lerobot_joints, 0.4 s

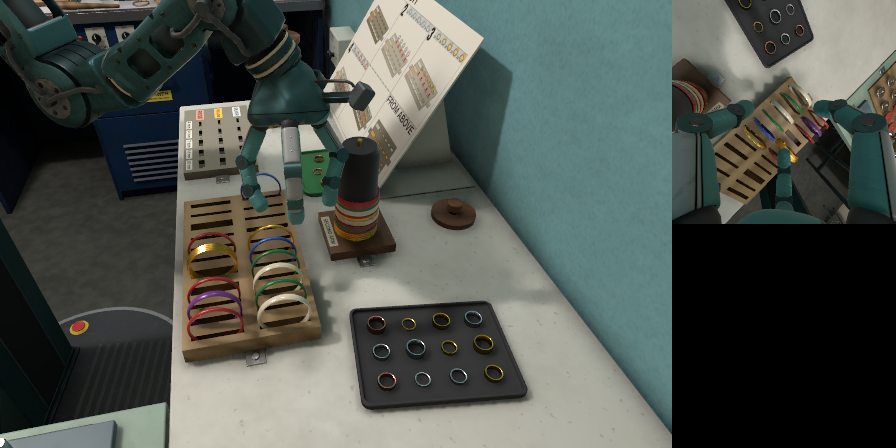R joints 23 28 101 12 -96 122, 529 -229 968, 2 -42 -91, -86 -48 20, 80, tips 0 -48 153, 41 24 152, -42 24 153. Torso joints 706. Base. Camera 536 -700 1325, 7 76 -64, 100 -8 1
{"j1.pos": 23.5, "j2.pos": 28.0, "j3.pos": 100.7, "j4.pos": 12.3, "j5.pos": -95.8, "j6.pos": 122.4, "grip.pos": 54, "thumb_x.pos": 0.0, "thumb_y.pos": -48.5, "thumb_z.pos": 152.5, "index_x.pos": 41.2, "index_y.pos": 23.8, "index_z.pos": 152.3, "middle_x.pos": -41.8, "middle_y.pos": 24.1, "middle_z.pos": 152.7, "t1.pos": 705.8, "forward.pos": 0.0, "left.pos": 0.0, "turn_left.pos": 0.0}

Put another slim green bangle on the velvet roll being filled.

{"j1.pos": 16.3, "j2.pos": 15.0, "j3.pos": 99.4, "j4.pos": -6.2, "j5.pos": -77.7, "j6.pos": 111.1, "grip.pos": 54, "thumb_x.pos": 0.0, "thumb_y.pos": -48.3, "thumb_z.pos": 152.5, "index_x.pos": 40.6, "index_y.pos": 23.5, "index_z.pos": 152.5, "middle_x.pos": -41.7, "middle_y.pos": 23.7, "middle_z.pos": 152.7, "t1.pos": 705.9, "forward.pos": 0.0, "left.pos": 0.0, "turn_left.pos": 0.0}
